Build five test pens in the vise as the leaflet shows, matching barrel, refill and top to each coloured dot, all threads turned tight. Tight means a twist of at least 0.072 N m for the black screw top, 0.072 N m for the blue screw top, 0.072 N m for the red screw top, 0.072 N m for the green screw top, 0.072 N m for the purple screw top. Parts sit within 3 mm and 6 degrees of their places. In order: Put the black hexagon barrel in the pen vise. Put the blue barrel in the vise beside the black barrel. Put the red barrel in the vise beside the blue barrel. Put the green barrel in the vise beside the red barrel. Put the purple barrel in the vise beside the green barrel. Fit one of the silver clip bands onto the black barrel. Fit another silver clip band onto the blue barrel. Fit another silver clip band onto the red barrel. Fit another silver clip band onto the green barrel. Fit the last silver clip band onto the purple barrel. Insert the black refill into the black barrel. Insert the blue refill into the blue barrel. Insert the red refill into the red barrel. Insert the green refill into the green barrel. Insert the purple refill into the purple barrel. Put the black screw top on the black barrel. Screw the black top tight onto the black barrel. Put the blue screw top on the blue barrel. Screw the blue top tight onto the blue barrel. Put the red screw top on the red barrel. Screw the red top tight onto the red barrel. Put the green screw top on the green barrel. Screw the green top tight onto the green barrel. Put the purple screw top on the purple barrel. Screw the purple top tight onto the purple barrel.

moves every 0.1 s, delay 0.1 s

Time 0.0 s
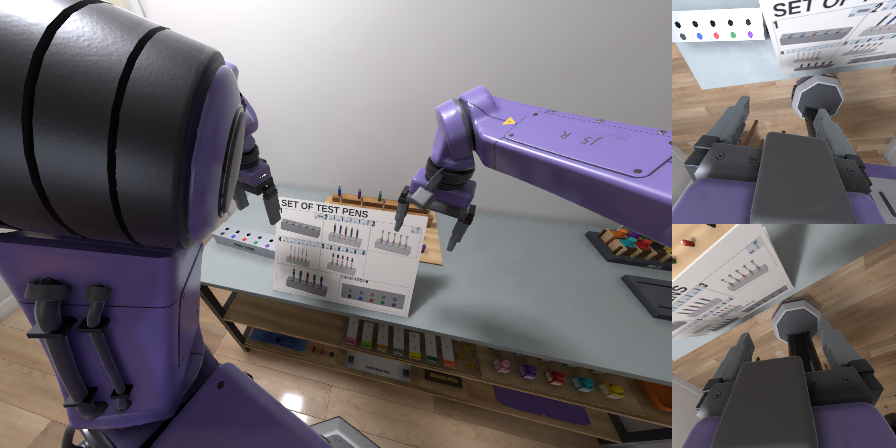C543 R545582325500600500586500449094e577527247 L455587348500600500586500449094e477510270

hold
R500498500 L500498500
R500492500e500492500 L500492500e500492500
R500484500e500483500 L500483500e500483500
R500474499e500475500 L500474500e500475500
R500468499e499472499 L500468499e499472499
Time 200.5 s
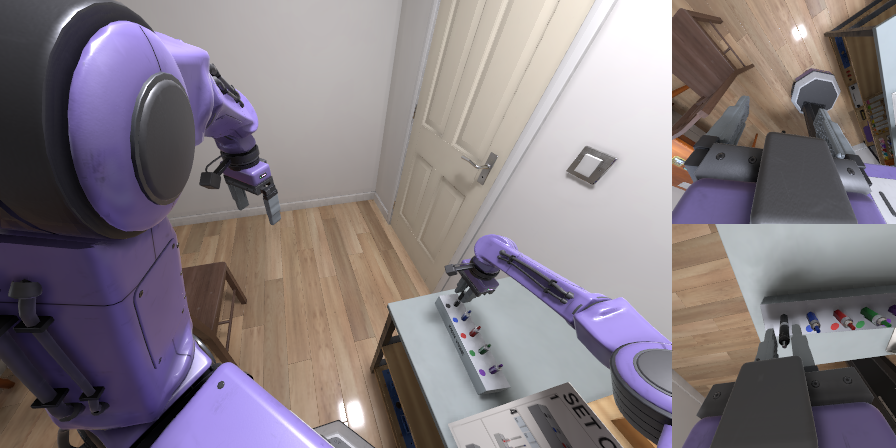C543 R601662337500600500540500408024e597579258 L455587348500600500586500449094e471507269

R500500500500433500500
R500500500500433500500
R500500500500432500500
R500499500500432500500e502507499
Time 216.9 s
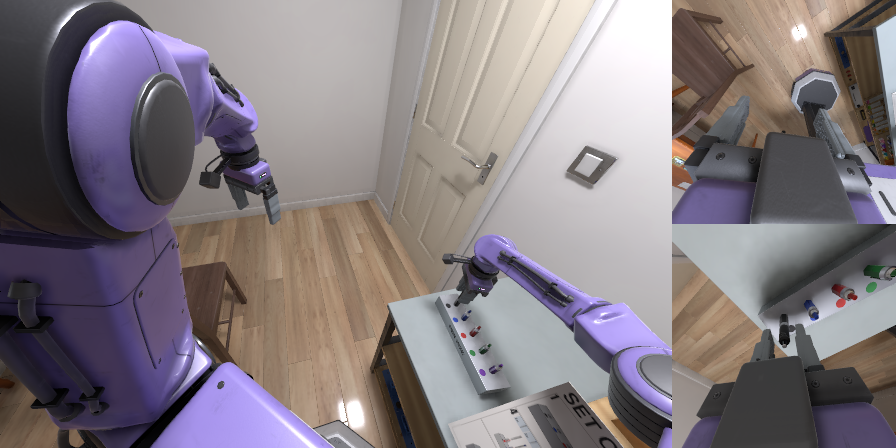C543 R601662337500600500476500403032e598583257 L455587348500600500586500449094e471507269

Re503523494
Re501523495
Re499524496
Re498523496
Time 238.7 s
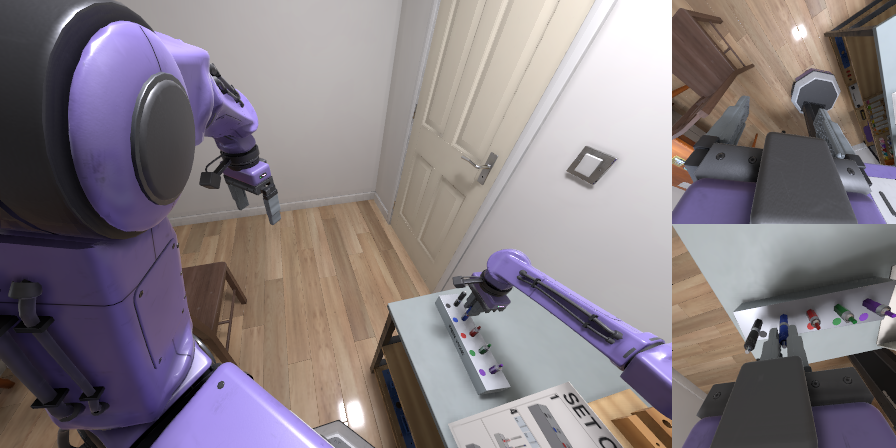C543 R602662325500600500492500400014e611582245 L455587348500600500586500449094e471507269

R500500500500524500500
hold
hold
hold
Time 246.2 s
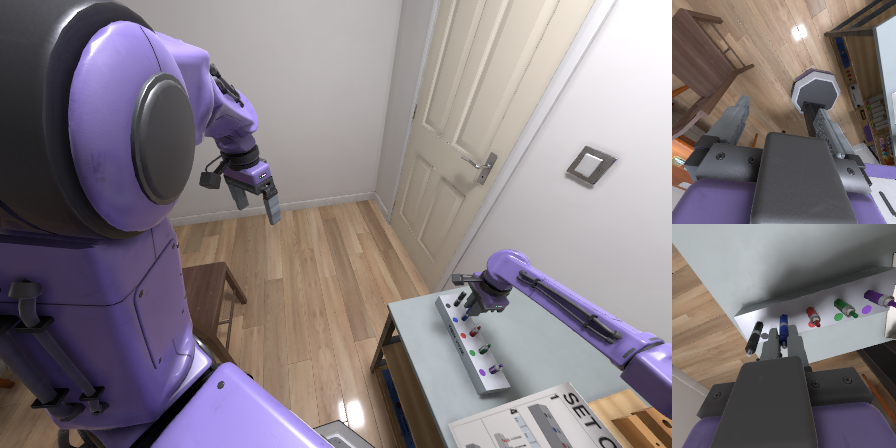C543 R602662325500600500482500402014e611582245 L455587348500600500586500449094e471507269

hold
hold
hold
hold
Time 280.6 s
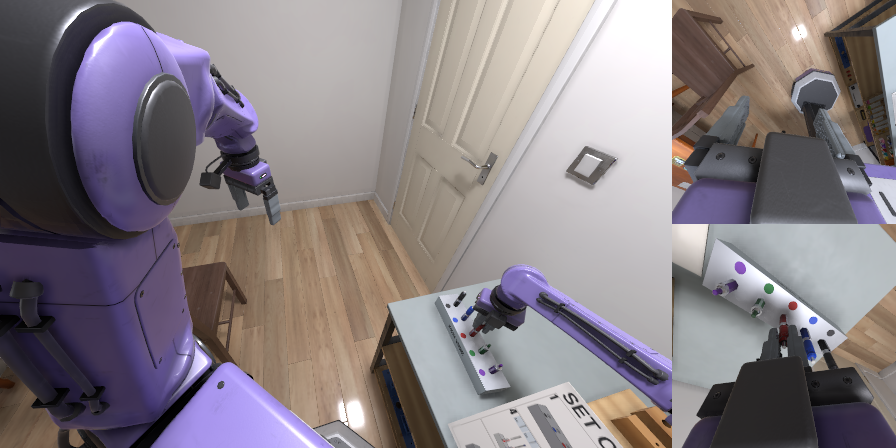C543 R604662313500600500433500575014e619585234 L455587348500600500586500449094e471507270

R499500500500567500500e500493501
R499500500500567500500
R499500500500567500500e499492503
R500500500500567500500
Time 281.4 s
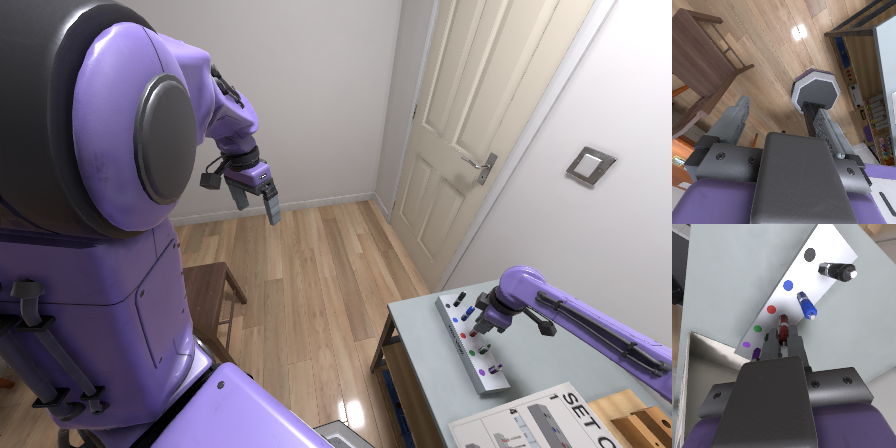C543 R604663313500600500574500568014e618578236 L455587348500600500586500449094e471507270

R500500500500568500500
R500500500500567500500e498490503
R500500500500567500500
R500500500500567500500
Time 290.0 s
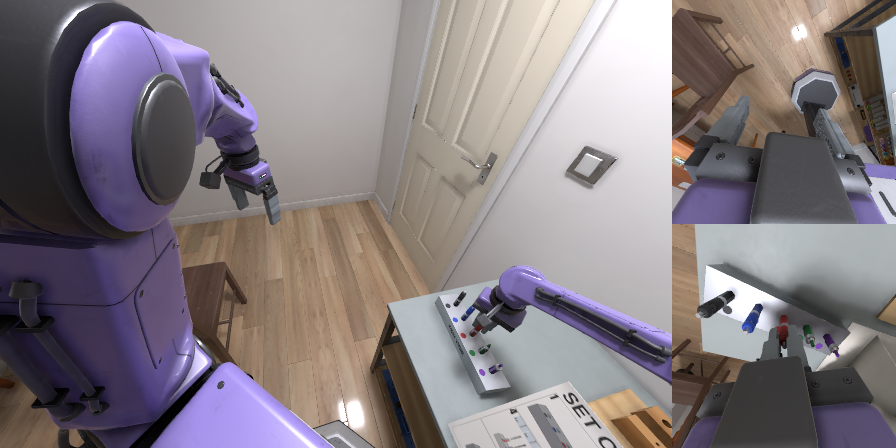C543 R604662313500600500556500417013e616570239 L455587348500600500586500449094e471507270

R499500500500538500500
R500500500500534500500e498494501
R500500500500531500500
R500500500500528500500
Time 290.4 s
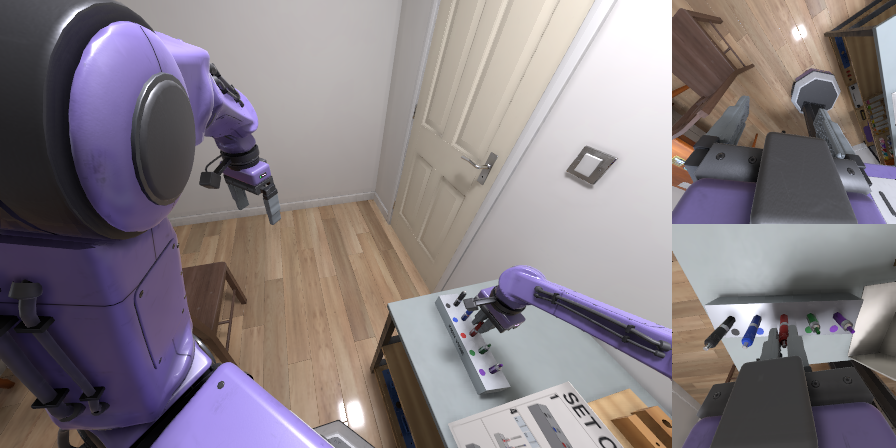C543 R604662313500600500518500402014e615568240 L455587348500600500586500449094e471507269

R500500500500526500500
R500500500500524500500
R500500500500524500500e498496501
R501500500500524500500
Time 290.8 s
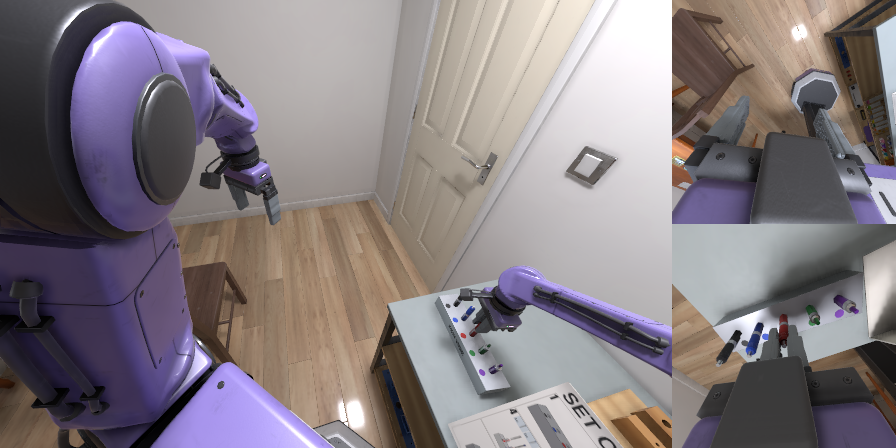C543 R603663313500600500489500401014e614566241 L455587348500600500586500449094e471507270

R501500500500524500500
R501500500500524500500
R500500500500520500500
R500500500500513500500
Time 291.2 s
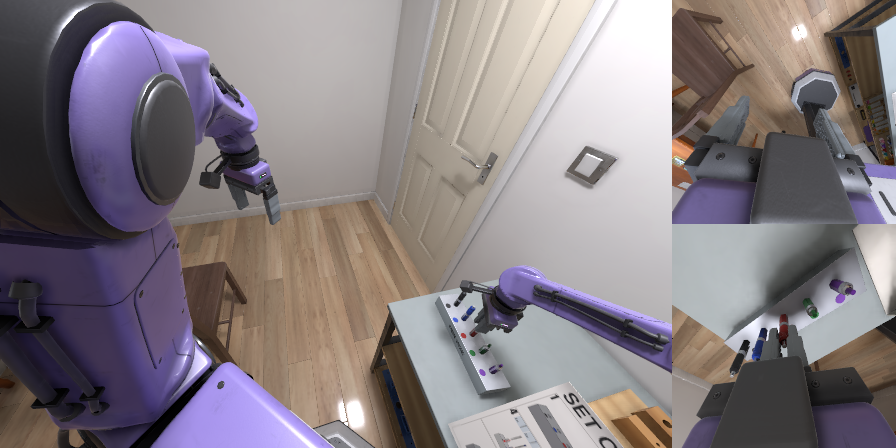C543 R604662313500600500463500407014e613564242 L455587348500600500586500449094e471507269

hold
hold
hold
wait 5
R500500500500494500500
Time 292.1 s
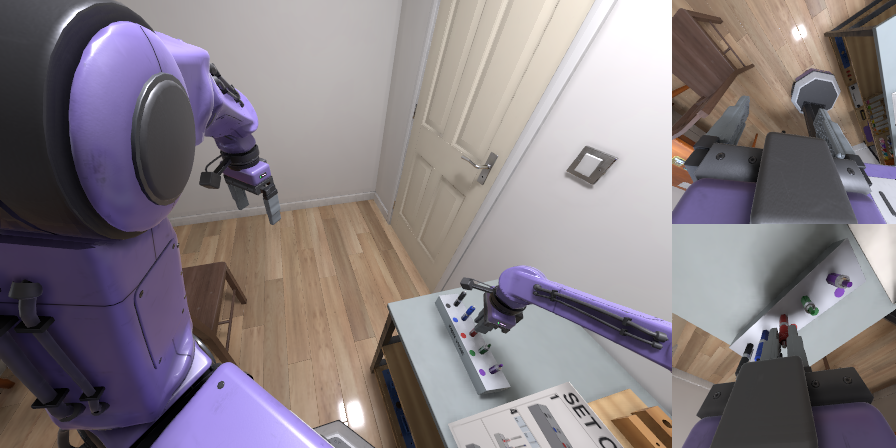C543 R604662313500600500458500409013e612564242 L455587348500600500586500449094e471507269

R500500500500489500500e503504497
R500500500500489500500
hold
hold
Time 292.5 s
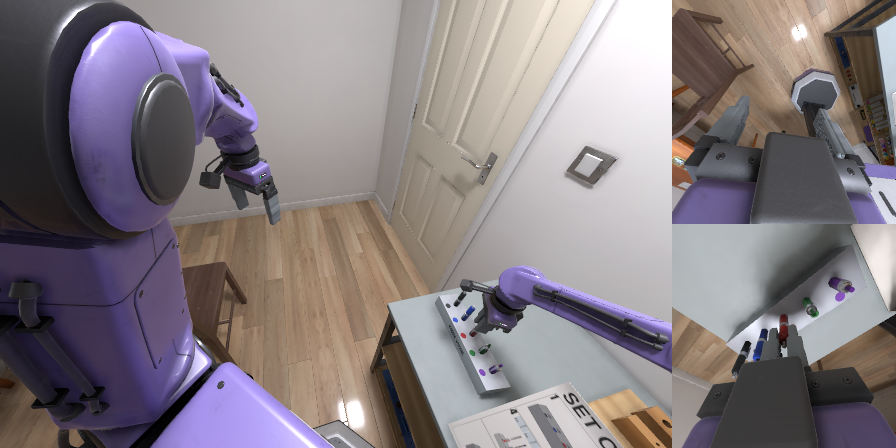C543 R604662313500600500467500405013e613565241 L455587348500600500586500449094e471507269

hold
R500500500500507500500
R500500500500515500500
R500500500500522500500
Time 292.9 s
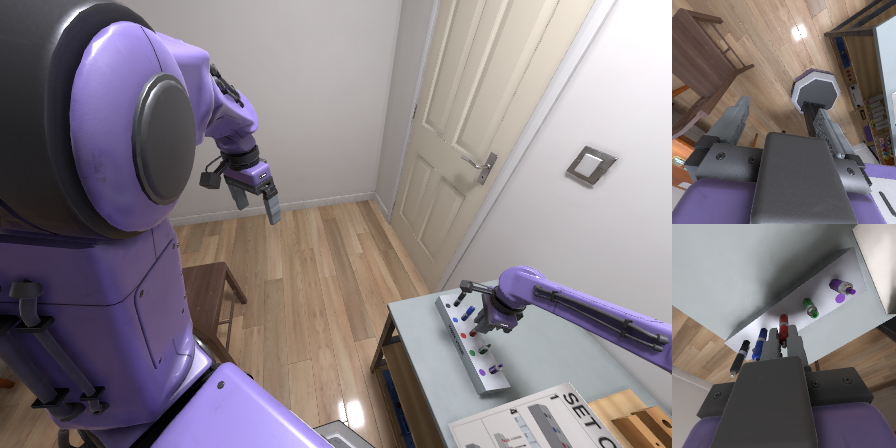C543 R604662313500600500465500406013e613564242 L455587348500600500586500449094e471507269

R500500500500524500500e497495502
R500500500500524500500
R500500500500524500500
R500500500500524500500
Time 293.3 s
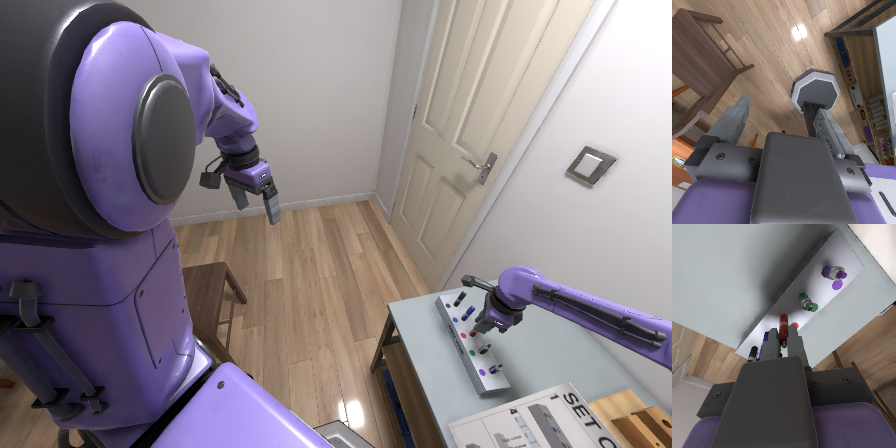C543 R604662313500600500442500419014e612563243 L455587348500600500586500449094e471507269

R500500500500525500500e490487507
R500500500500525499500
R500501500500525500500e484483511
R499501499500524500500e479481515
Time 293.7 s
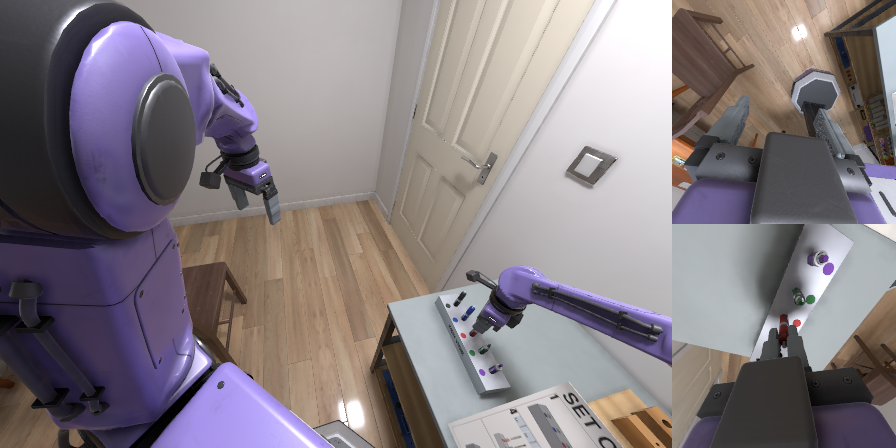C543 R604662313500600500421500439014e608559245 L455587348500600500586500449094e471507269

R500500499500522500500e474478517
R500500499500516499500
hold
hold
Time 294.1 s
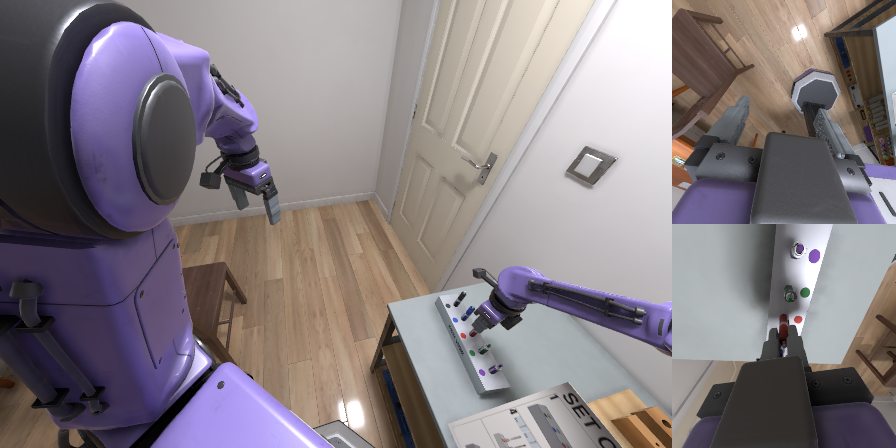C543 R604663313500600501409500458013e602553249 L455587348500600500586500449094e471507269

hold
R500500499500494500500e497499502
R500500499500489500500e495498503
R500500499500489500500
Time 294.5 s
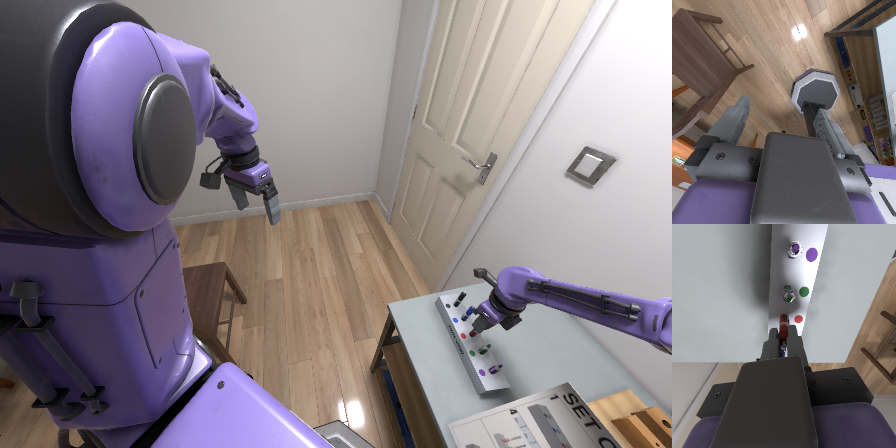C543 R604663313500600501410500457013e601552250 L455587348500600500586500449094e471507269

R500500500499493500500
hold
hold
R500500499500500500500
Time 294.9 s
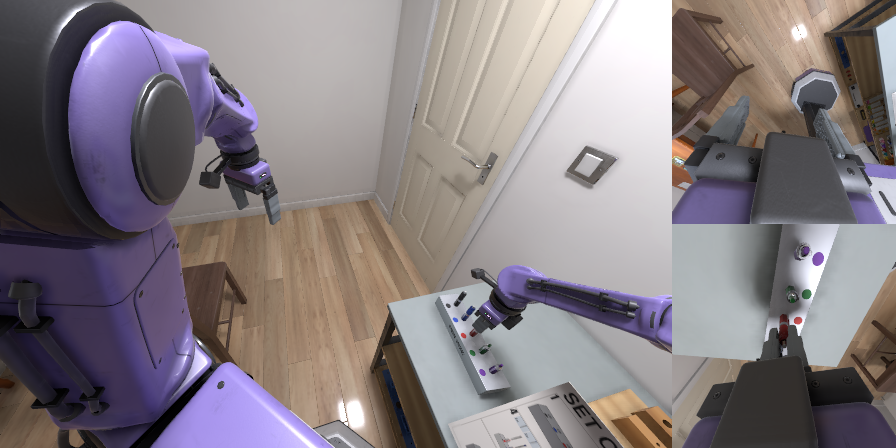C543 R604662313500600500414500450013e600552250 L455587348500600500586500449094e471507269

hold
hold
hold
R500500500500500500519
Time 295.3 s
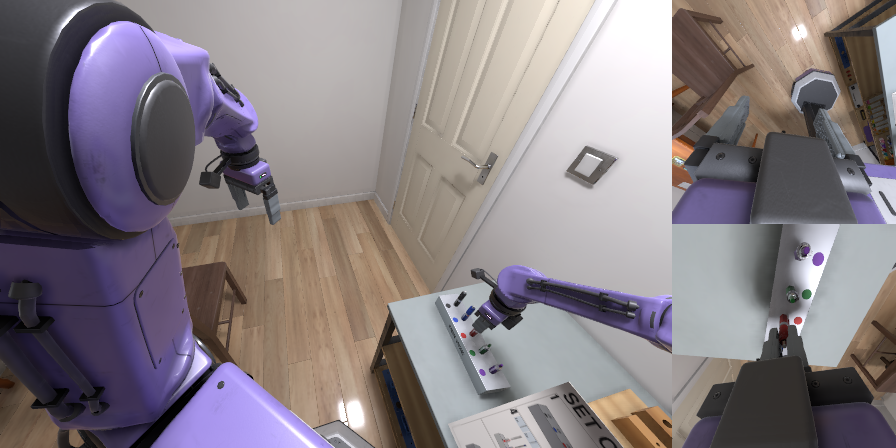C543 R604662313500600500414500450013e600552250 L455587348500600500586500449094e471507269

hold
hold
hold
R500492500500496500500e497494500
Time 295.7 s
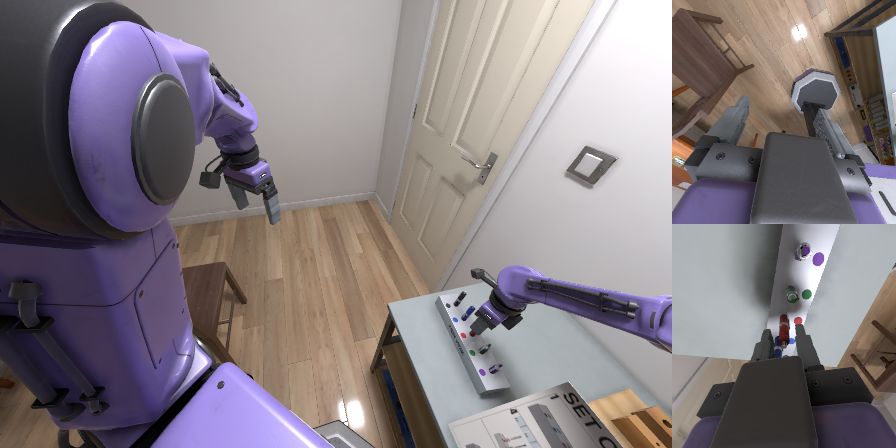C543 R604662313500600500414500450032e600552250 L455587348500600500586500449094e471507269

R500479500500488500500e495484496
R506464496500477500500
R515455488500465500500
R530461478500458500500
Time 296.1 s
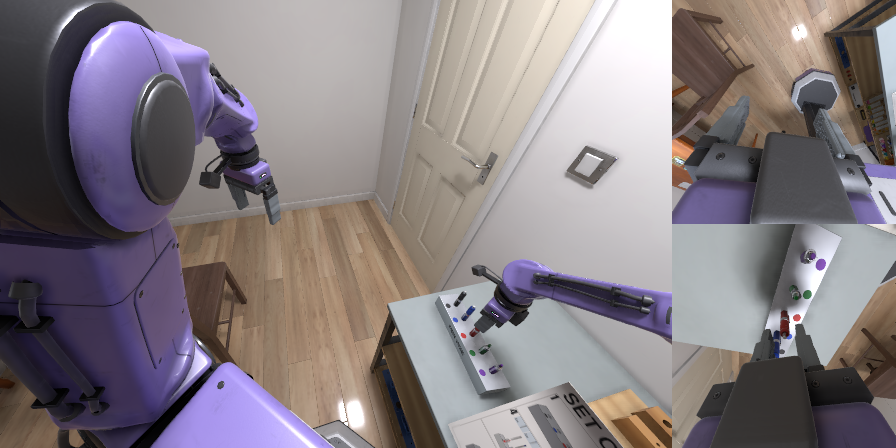C543 R605653312500600501426501433032e601546246 L455587348500600500586500449094e471507269

R544476469499455500500e536495457
R554492462499456500500e539506455
R558500460499458500500e539514454
R557503457499457500500
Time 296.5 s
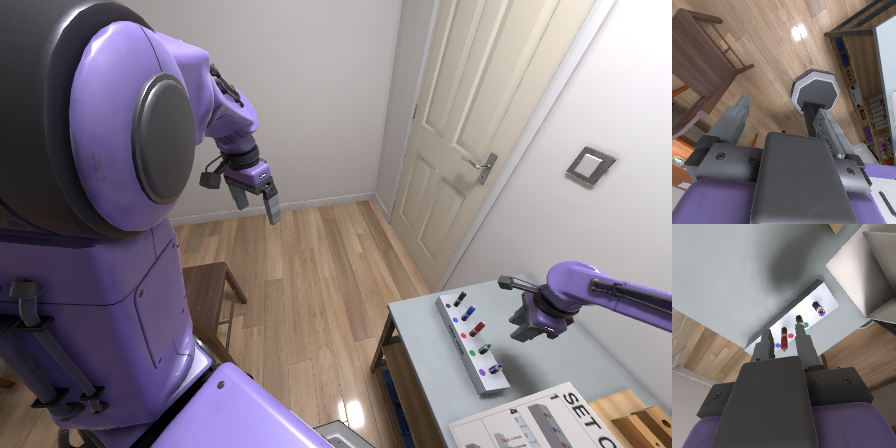C543 R621647301500600500469501405032e613545232 L455587348500600500586500449094e471507270

R554503454500454500500
R547505448500448500500
R538508442500443500500e525519439
R528511437499439500500e521523434
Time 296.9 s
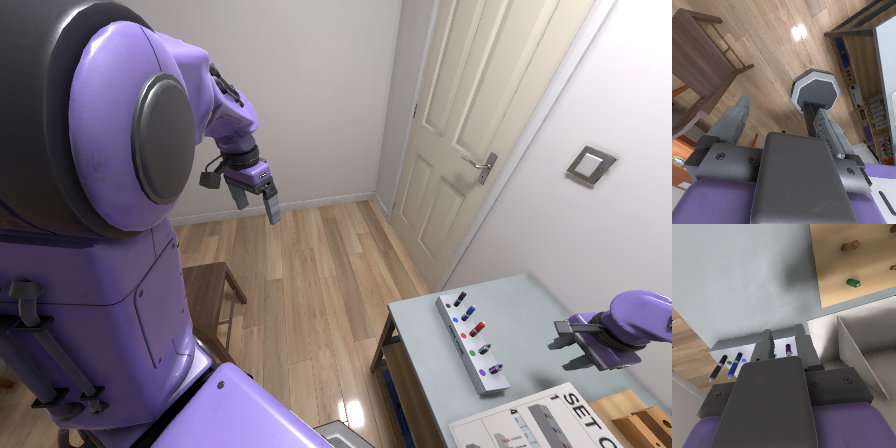C543 R638649284500600501525501403032e623551213 L455587348500600500586500449094e471507269

R517514435499436499500e516526430
R509517435499435499500e510529430
R502520436500436499500e504534430
R499530443499443500500e500536441
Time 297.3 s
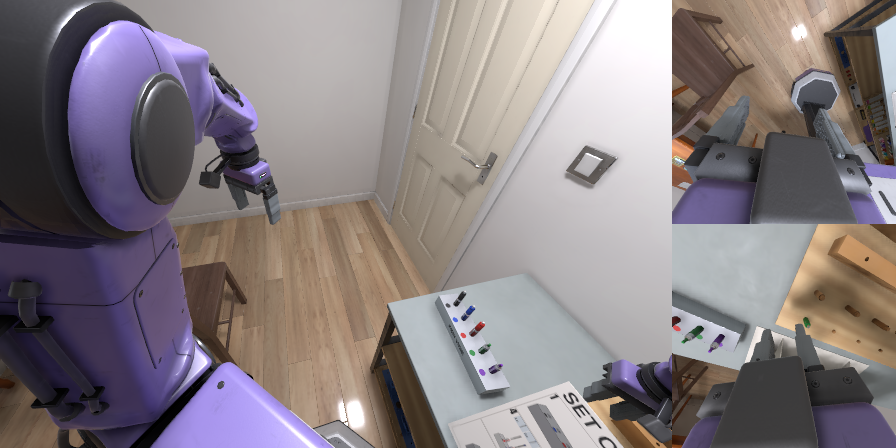C543 R642654263500600501584500446032e627560189 L455587348500600500586500449094e471507270

R498544455499454500500
R499551470499469500500
R500547485
R500533495
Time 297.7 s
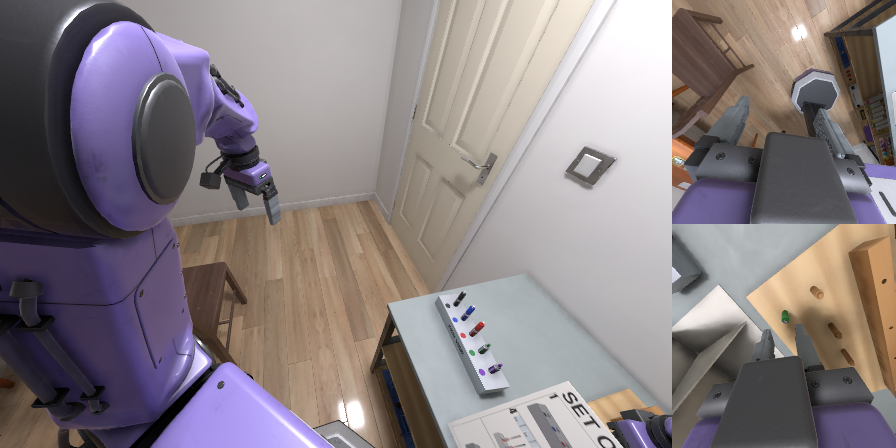C543 R642669251500600500599500486032e627569182 L455587348500600500586500449094e471507270

R499518499
hold
hold
R500499500
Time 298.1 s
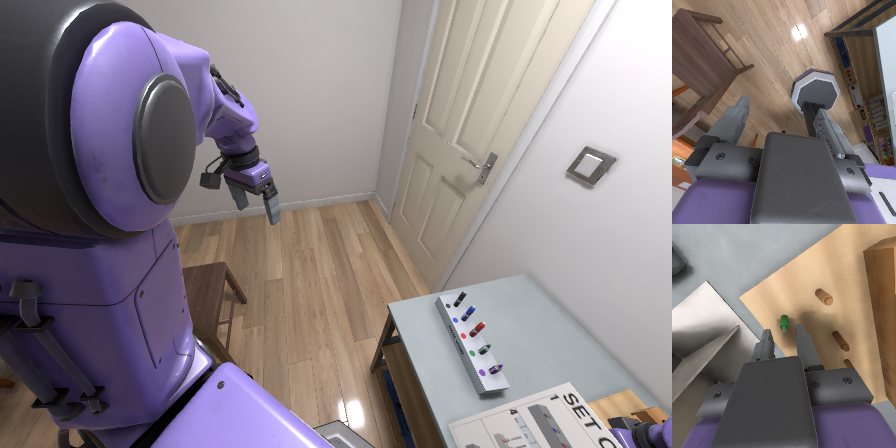C543 R642674250500600500599500487032e628569184 L455587348500600500586500449094e471507270

hold
hold
hold
hold
R500499501
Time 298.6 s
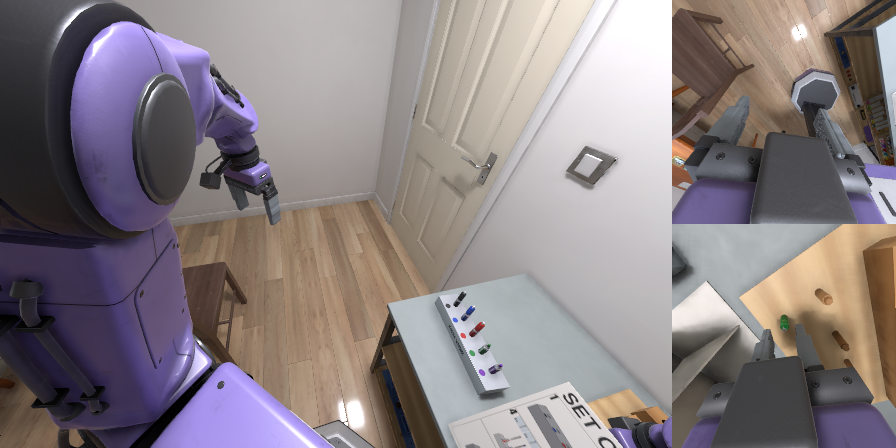C543 R642674250500600500599500487032e628569184 L455587348500600500586500449094e471507270

hold
hold
R500500500
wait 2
R500510499
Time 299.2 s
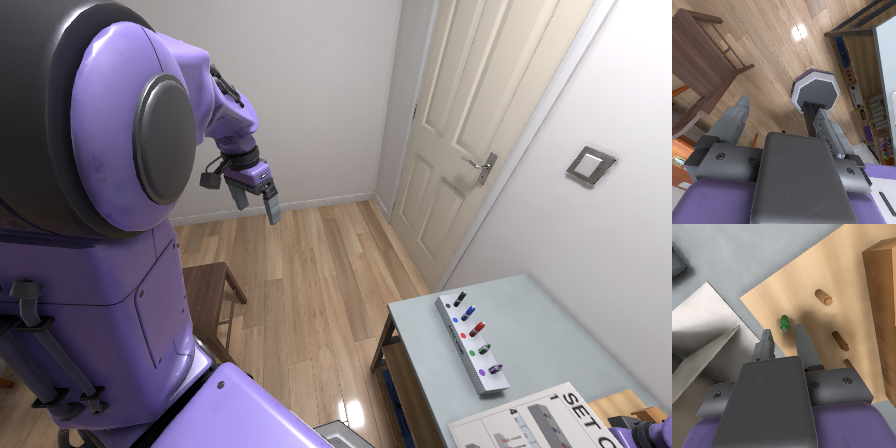C543 R642674250500600500599500487032e628569184 L455587348500600500586500449094e471507270

R500520499
R500528499
R501526500
R500518500
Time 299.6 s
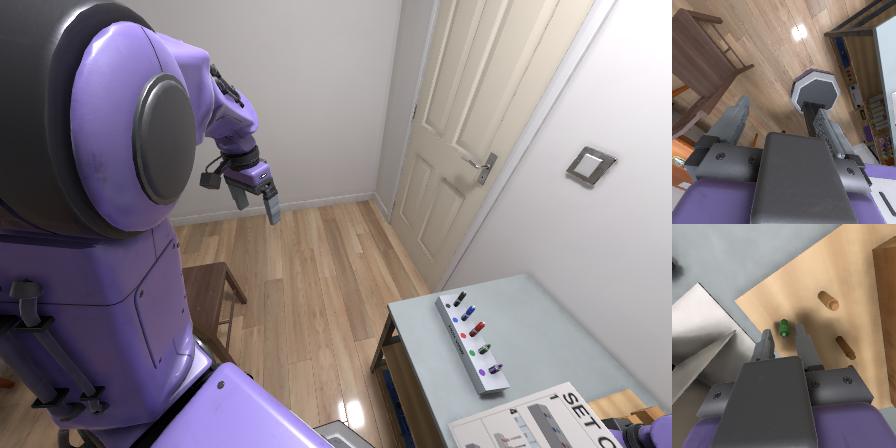C543 R642681250500600500599500487032e628570189 L455587348500600500586500449094e471507269

hold
hold
hold
hold
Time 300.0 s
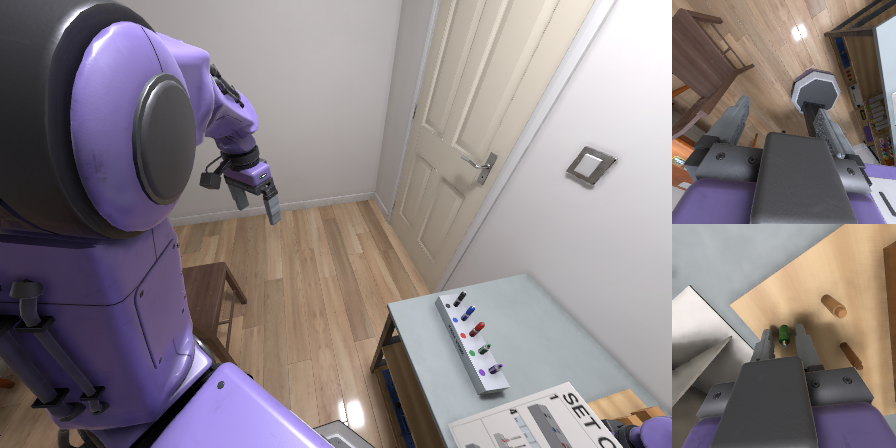C543 R642683250500600500599500487032e629570191 L455587348500600500586500449094e471507270

hold
R500500500500499500468
hold
hold
hold
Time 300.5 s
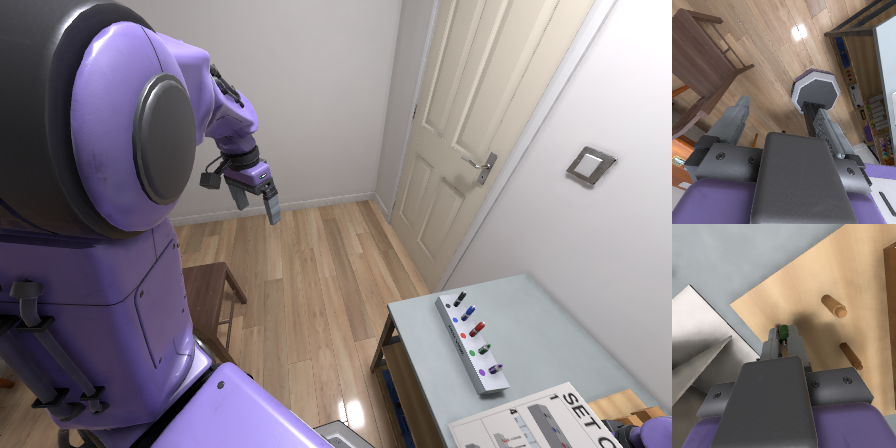C543 R642683250500600500599500488014e629570191 L455587348500600500586500449094e471507270

R500493500500498500500
R500480500500493500500e498500484
R500466500500480500500
R500456500500461500500
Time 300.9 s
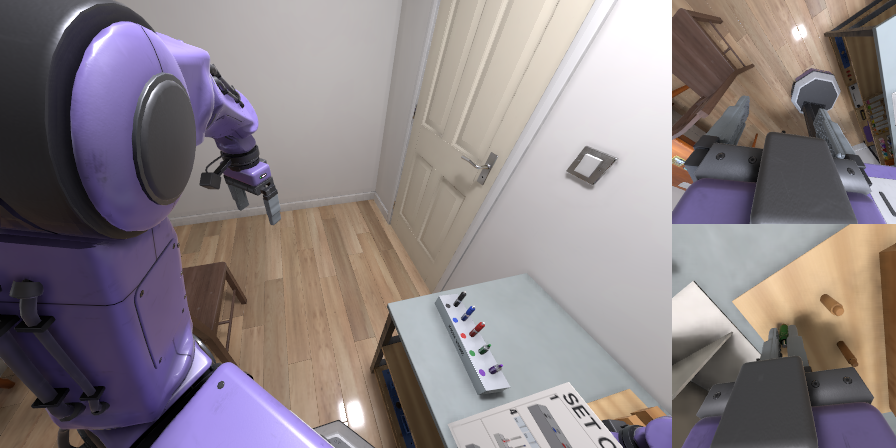C543 R642678250500600500600500495014e628570186 L455587348500600500586500449094e471507269

R500452500500445500500
R500450500499436500500
R500451503499433500500
R499452506499433500500
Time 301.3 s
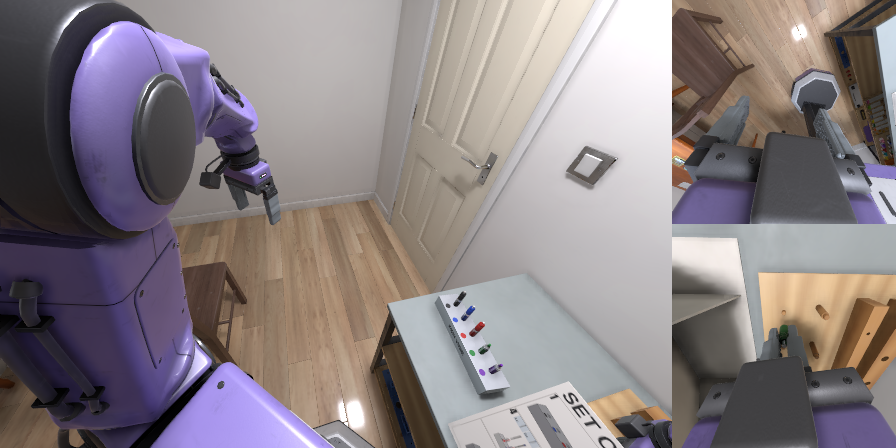C543 R642662250500600501582500558014e626571176 L455587348500600500586500449094e471507270

R496458519499436500500e501493505
R492467536500442500500e506480531
R486479554500450500500
R480489565500457500500
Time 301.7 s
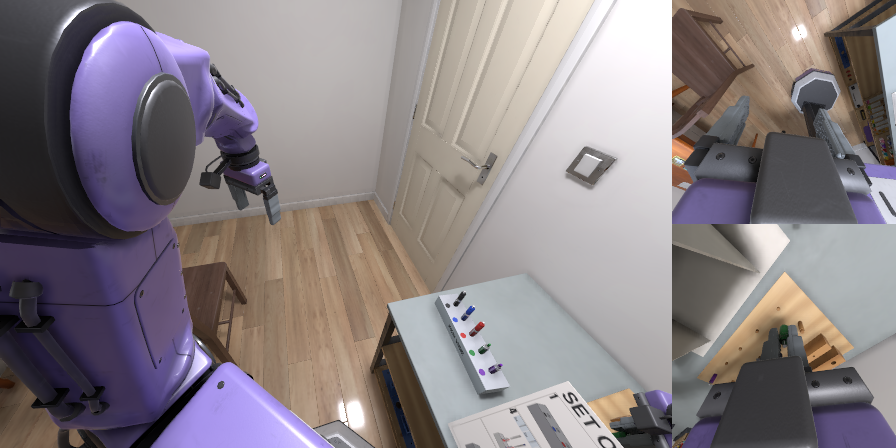C543 R640650260500600500526500597014e627566183 L455587348500600500586500449094e471507270

R472496567500457500500
R464500564501452500500
R457501558501445500500e496498555
R452501551502439500500
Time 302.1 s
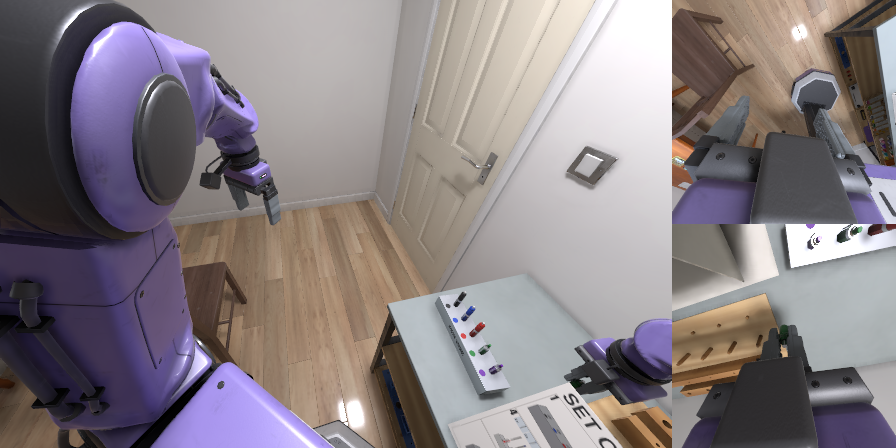C543 R630649281500600499472501596014e627560205 L455587348500600500586500449094e471507269

R449501545501436500500
R448501542501434501500
R452504537500434501500e491510538
R459509531501434501500e492515533
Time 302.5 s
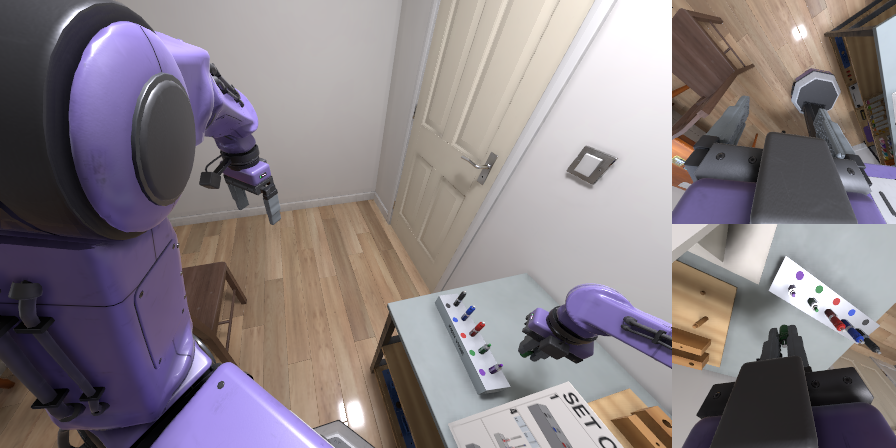C543 R613649296500600499414501551014e624561220 L455587348500600500586500449094e471507269

R471515522501440500500e495519523
R484518512501451500500e498518513
R494516504501467500500
R500510500501482500500
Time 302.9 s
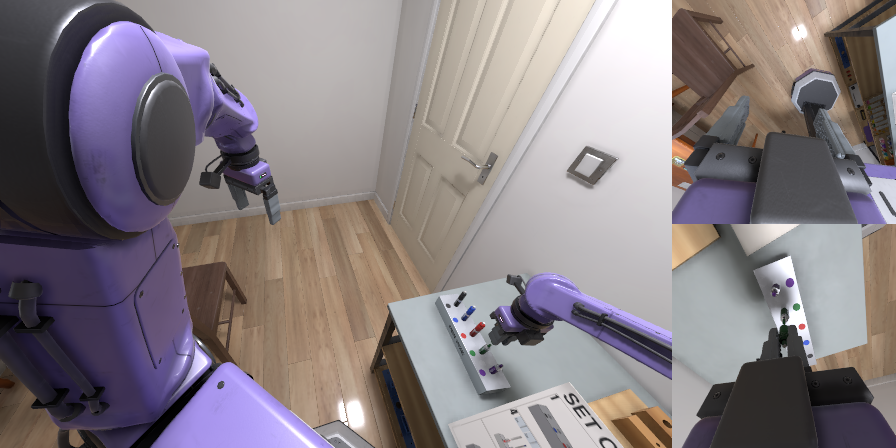C543 R605655301500600500400500492014e623567226 L455587348500600500586500449094e471507269

hold
hold
R500499500
hold
R500501500
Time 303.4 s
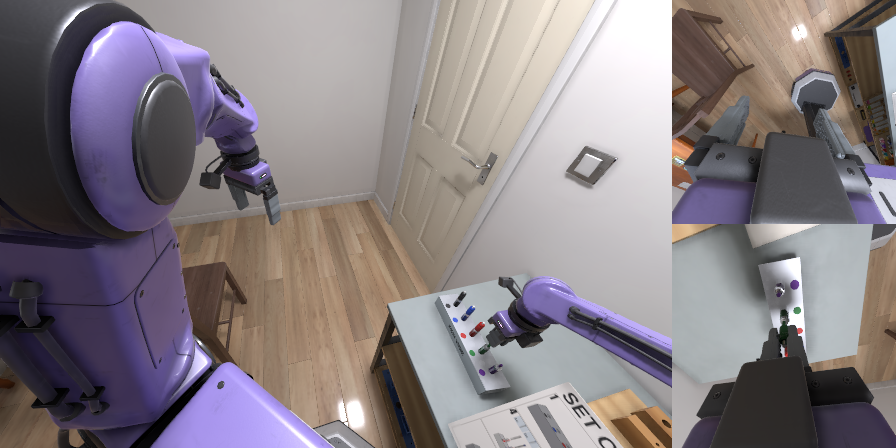C543 R605656301500600500401500486014e623568226 L455587348500600500586500449094e471507269

R500507500
R500513500
R500517500
R500516500
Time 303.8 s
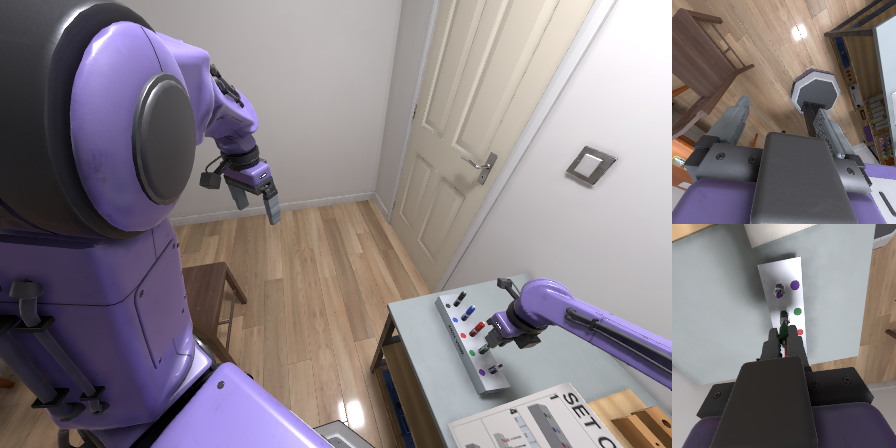C543 R605659301500600500401500486014e623569227 L455587348500600500586500449094e471507269

R500511500
R500505500
hold
hold
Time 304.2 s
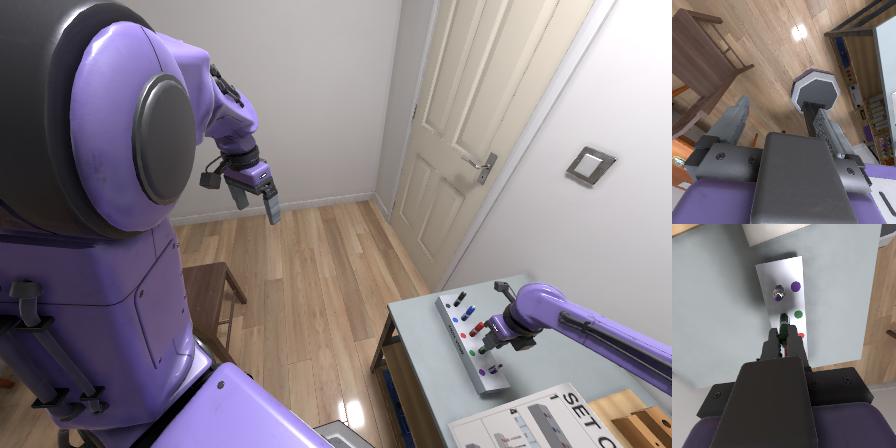C543 R605661301501600500401501486014e623570228 L455587348500600500586500449094e471507270

hold
R500502500500520501500
R500502500500540501500e498495503
R500502500500557500500
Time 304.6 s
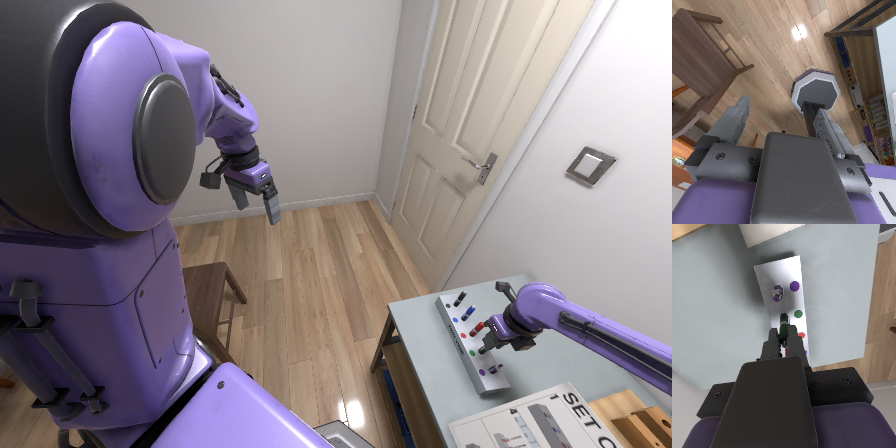C543 R605661301500600501400500503014e622569228 L455587348500600500586500449094e471507270

R500502500500562500500
R500502500500563500500e496491506
R500502500500564501500
R500502500500564501500
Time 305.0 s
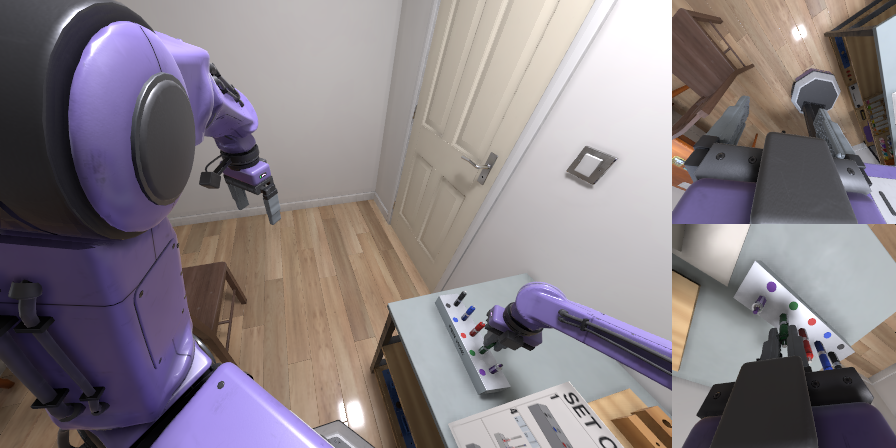C543 R605661301501600500426500568014e621566230 L455587348500600500586500449094e471507270

R500502500500564501500
R500502500500563500500e493487508
R500502500499563500500
R500502500500563500500
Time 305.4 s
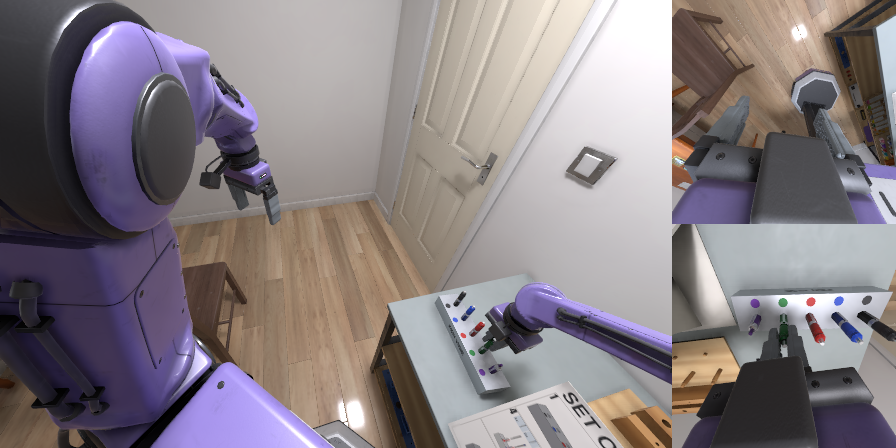C543 R605661301501600500490500600014e619561232 L455587348500600500586500449094e471507270

R500502500500563501500e492488508
R500502500500563500500
R500502500500560500500
R500502500500544500500
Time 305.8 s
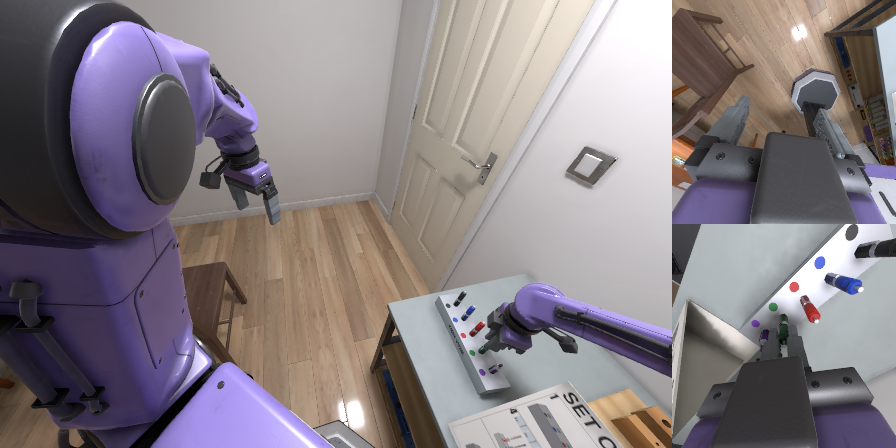C543 R605661302501600500558500582014e615556235 L455587348500600500586500449094e471507270

hold
hold
hold
hold
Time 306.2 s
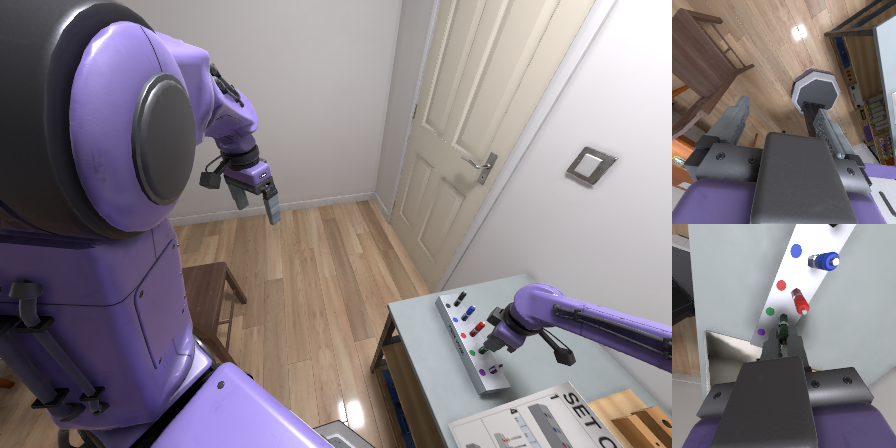C543 R605661301501600500573499568014e614554236 L455587348500600500586500449094e471507270

R500502500500500501510
hold
hold
R500499500
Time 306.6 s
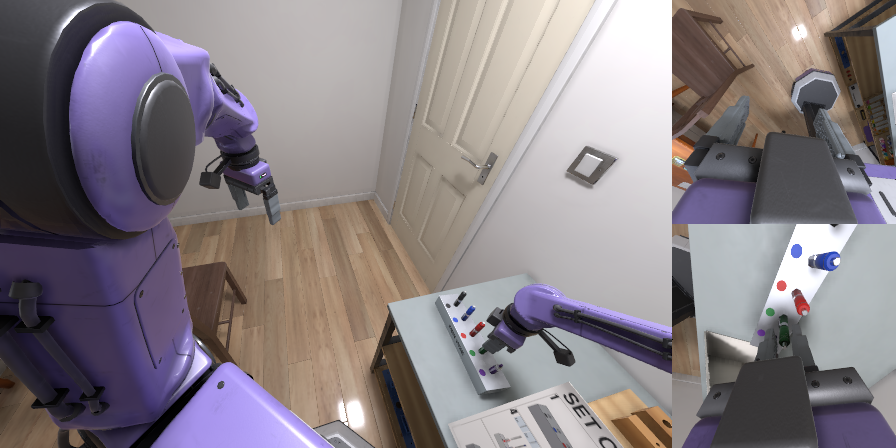C543 R605662301500600500573500568024e614555236 L455587348500600500586500449094e471507269

R500499499500490500500
R500499499500470500500e507508494
R500500500500452500500
R500500500500441500500
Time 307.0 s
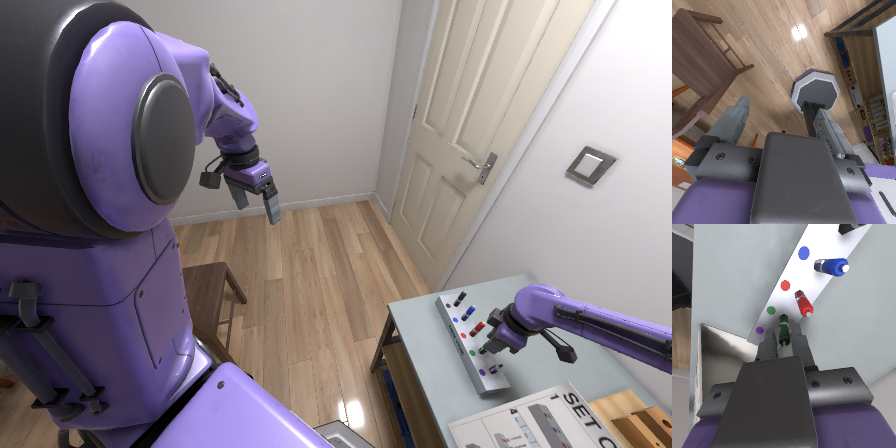C543 R605662301500600500553500585024e616557234 L455587348500600500586500449094e471507269

R500500500500438500500e510516491
R500500500500438499500
R500500500500438499500
R500500500500438500500e508515491
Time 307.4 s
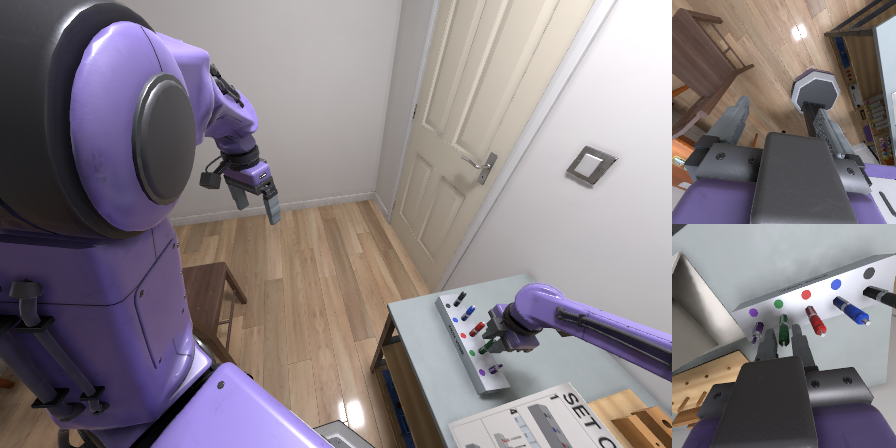C543 R605662301500600500485500599024e619562232 L455587348500600500586500449094e471507269

R500500500500437500500
R500500500500437500500
R500501500500438500500
R500500500500438500500e505513494
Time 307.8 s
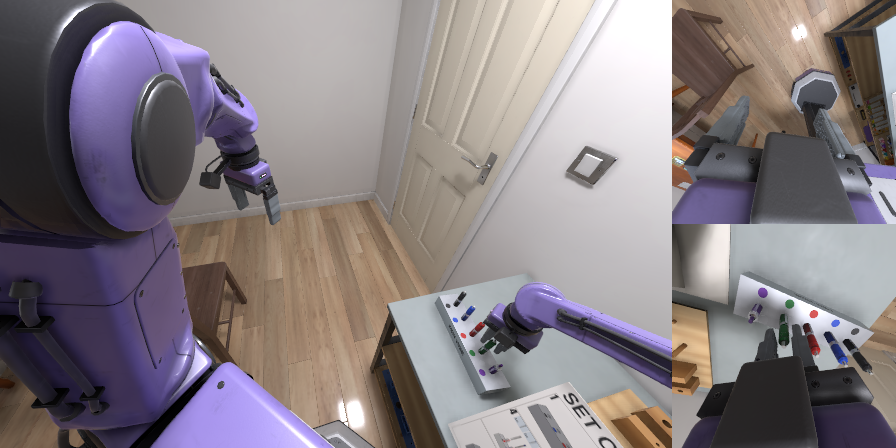C543 R605662301500600500423501563024e621566230 L455587348500600500586500449094e471507269

R500500500500438501500
R500500500500438500500
R500500500500448500500
R500500499500468500500
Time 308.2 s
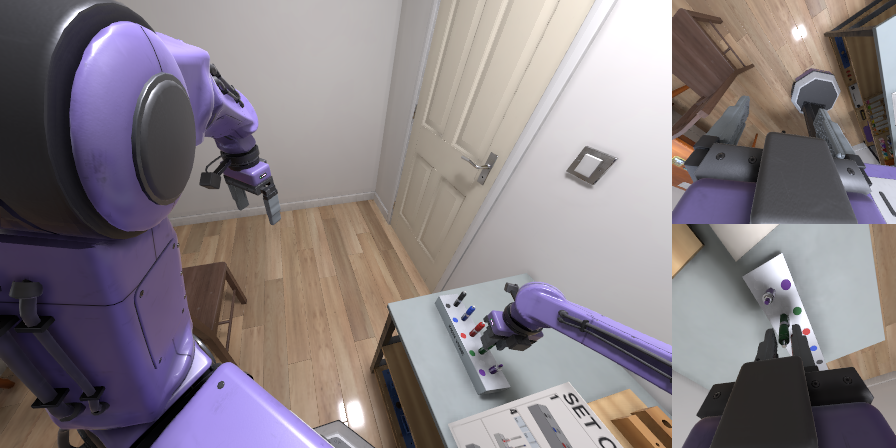C543 R605662301500600500400500499024e622570228 L455587348500600500586500449094e471507269

hold
R500500500
hold
R500500500500500500500
hold
